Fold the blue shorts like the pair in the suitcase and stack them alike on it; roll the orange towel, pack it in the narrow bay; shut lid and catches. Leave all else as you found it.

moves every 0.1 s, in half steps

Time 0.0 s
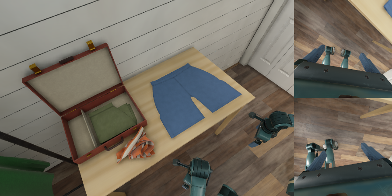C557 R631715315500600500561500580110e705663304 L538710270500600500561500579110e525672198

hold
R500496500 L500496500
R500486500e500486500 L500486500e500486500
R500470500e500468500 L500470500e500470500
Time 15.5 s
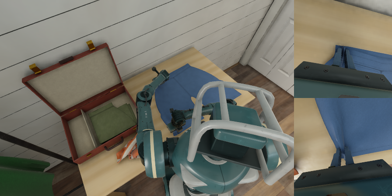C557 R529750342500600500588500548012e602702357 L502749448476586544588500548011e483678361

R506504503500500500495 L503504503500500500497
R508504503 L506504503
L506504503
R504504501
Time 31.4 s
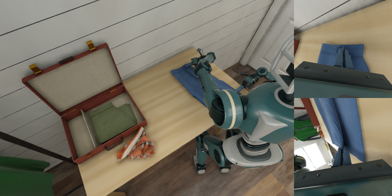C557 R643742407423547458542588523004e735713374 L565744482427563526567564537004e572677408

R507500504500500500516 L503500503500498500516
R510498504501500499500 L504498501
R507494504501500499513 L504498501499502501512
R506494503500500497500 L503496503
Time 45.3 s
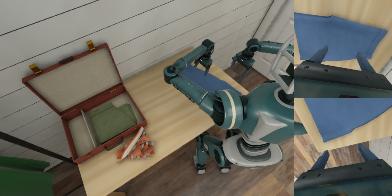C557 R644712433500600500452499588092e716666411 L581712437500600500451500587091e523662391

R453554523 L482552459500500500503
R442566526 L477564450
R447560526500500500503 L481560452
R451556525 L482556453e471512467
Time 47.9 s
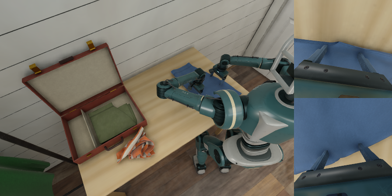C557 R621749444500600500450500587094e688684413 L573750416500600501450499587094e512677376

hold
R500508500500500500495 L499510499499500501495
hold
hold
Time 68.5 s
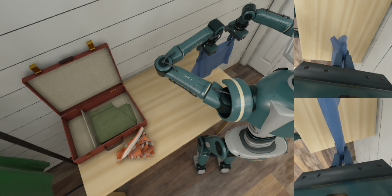C557 R617666450492599515451483585009e689633415 L570667423492599515451483586008e512632378

hold
hold
hold
hold
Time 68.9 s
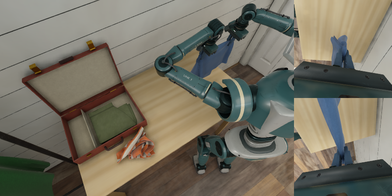C557 R617666450492599515451483585009e689633415 L570667423492599515451483586008e512632378

hold
hold
hold
hold
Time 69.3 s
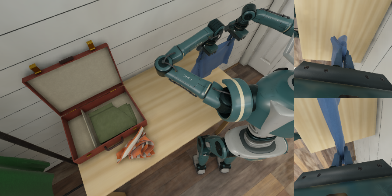C557 R617666450492599515451483585009e689633415 L570667423492599515451483586008e512632378

hold
hold
hold
hold
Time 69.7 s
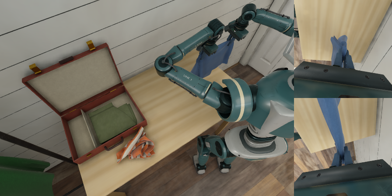C557 R617666450492599515451483585009e689633415 L570667423492599515451483586008e512632378

hold
hold
hold
hold
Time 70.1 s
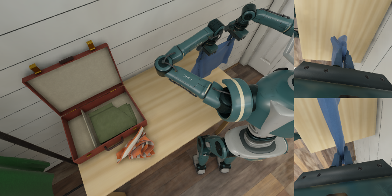C557 R617666450492599515451483585009e689633415 L570667423492599515451483586008e512632378

hold
hold
hold
hold
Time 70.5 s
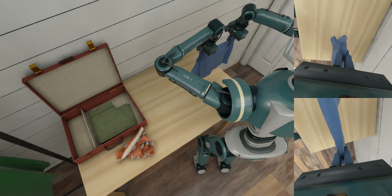C557 R617666450492599515451483585009e689633415 L570667423492599515451483586008e512632378

hold
hold
hold
hold
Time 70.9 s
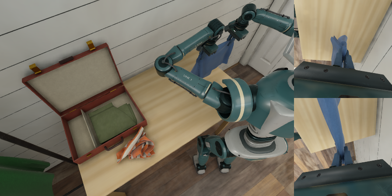C557 R617666450492599515451483585009e689633415 L570667423492599515451483586008e512632378

hold
hold
hold
B500501500
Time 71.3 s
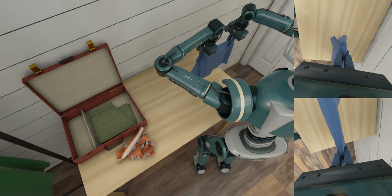C557 R617666450492599515451483585009e689633415 L570667423492599515451483586008e512632378

B499503501
B499505502
B498507503
B498508504
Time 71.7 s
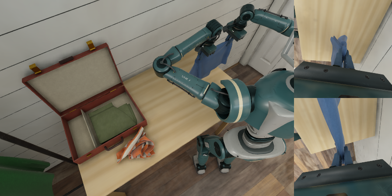C557 R614666449492599515450483585009e687633415 L567667422492599515450483585008e510632377

B497509504
B498509504
B498509503
R500500500 B498508503
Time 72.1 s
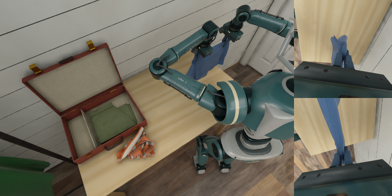C557 R609666448492599515450483585009e682633415 L562667420492599514449483585008e506632374

B498506502
hold
hold
hold
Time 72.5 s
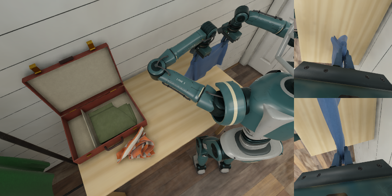C557 R608666447492599515449483585009e680633414 L561667419492599514449483585008e504632373

hold
hold
hold
hold
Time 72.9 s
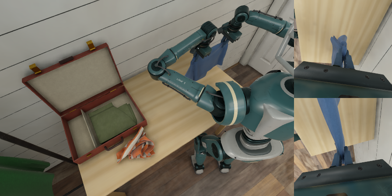C557 R608666447492599515449483585009e680633414 L561667419492599514449483585008e504632373

hold
hold
hold
hold
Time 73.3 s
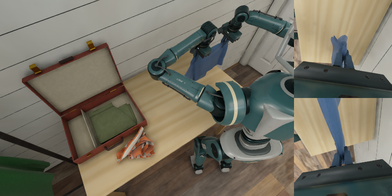C557 R608666447492599515449483585009e680633414 L561667419492599514449483585008e504632373

hold
hold
hold
hold
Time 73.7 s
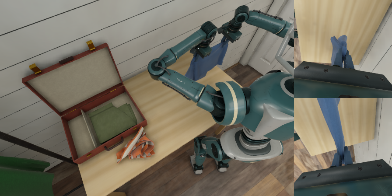C557 R608666447492599515449483585009e680633414 L561667419492599514449483585008e504632373

hold
hold
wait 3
B500500505
B498501516
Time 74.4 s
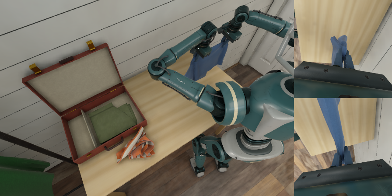C557 R607666447491599515449483584009e680633414 L561667419492599514449483584008e504632373

B496503532
B495505548
B494506560
B492506568
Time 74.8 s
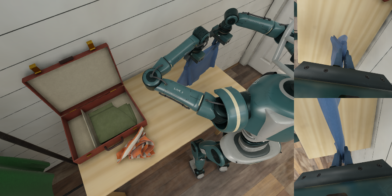C557 R590666442490599514439483577009e666633419 L547667408490599513439483577008e497632355

B492506572
B492506571
B493505566
B493505557
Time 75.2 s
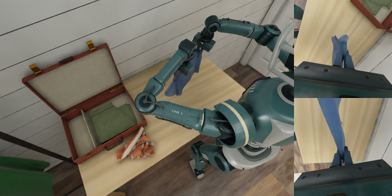C557 R564666428487599511424483563009e643633421 L529667387487599511424483563008e490632324

B495504545
B497503530
B499501513
B500501502
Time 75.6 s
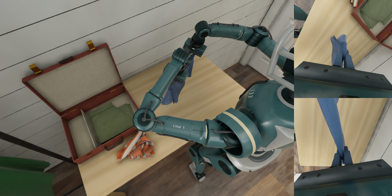C557 R552666420486599510419483555009e632633421 L522667375486599510419483556008e489632310

B500503499
B500505499
B500508500
B500511500
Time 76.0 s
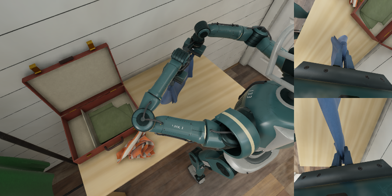C557 R551666420486599510419483556009e631633420 L520667375486599510419483556008e488632309

B500514500
B500516500
B501518500
B501520500
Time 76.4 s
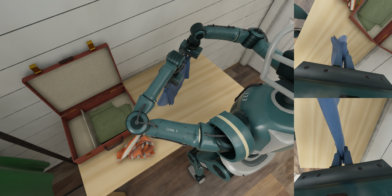C557 R545666417486599510419483556009e625633417 L515666372486599510419483556008e482632306

B500522499
B500524499
B501526500
B501528500
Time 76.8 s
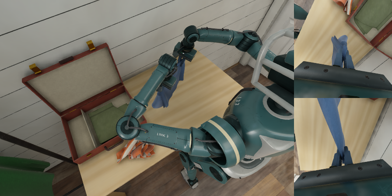C557 R537666412486599510419483556009e616633412 L506666367486599510419483556008e473632302

B501530499
B500532499
B500533499
B501535500
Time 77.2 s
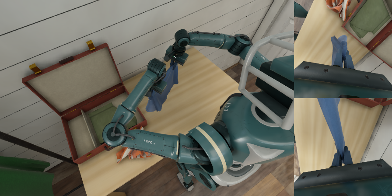C557 R525666406486599510419483556009e605633406 L494666361486599510419483556008e461632296

B501536500
B501537499
B501538499
B501539499
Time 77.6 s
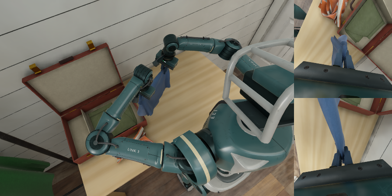C557 R512666399486599510419483556009e591633399 L481666354486599510419483556008e448632289

B501540499
B501541499
B501541500
B500541500
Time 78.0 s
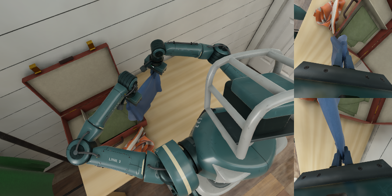C557 R496666392486599510419483556009e576633391 L465667347486599510419483556008e432632282

B500542499
B501542499
B501542499
B501541499
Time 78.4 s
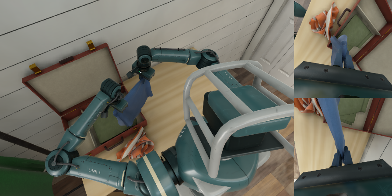C557 R481666384486599510419483557009e560633383 L450667339486599510419483557008e417632274

B501540499
B501540499
B501539499
B501539500
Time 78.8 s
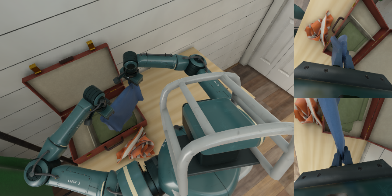C557 R466666376486599510419483557009e546633375 L435667332486599510419483557008e401632266

B501538500
B500536499
B500535499
B501534499
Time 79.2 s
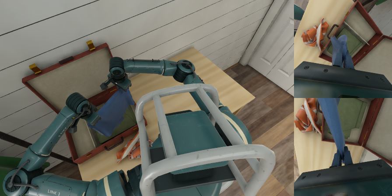C557 R452666369486599510420483557009e532633368 L421667325486599510420483557008e388632259

B501532500
B501530500
B501528500
B501527499
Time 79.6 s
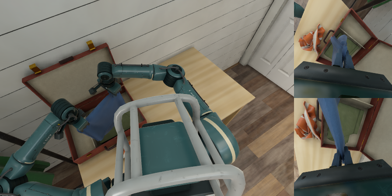C557 R441666363486599510420483557009e520633362 L409666319486599510420483557008e376632254

B500525499
B500523499
B500520500
B500518500
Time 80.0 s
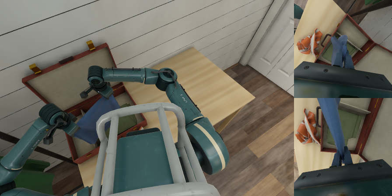C557 R432666359486599510420483557009e512633358 L401667315487599510420483557008e367632250

B500516500
B501514500
B501511500
B500509499
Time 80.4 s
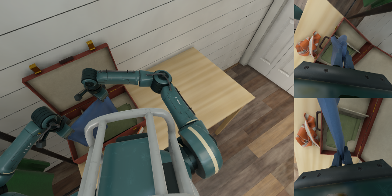C557 R427666357486599510420483557009e506633355 L395667312487599510420483557008e362632247

B500507499
hold
hold
hold
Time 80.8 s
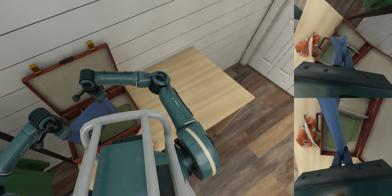C557 R425666356486599510420483557009e505633354 L394667311487599510420483557008e360632246

hold
hold
hold
hold
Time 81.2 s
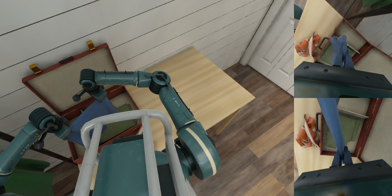C557 R426666356486599510420483557009e505633354 L394667311487599510420483557008e360632246

hold
hold
hold
hold
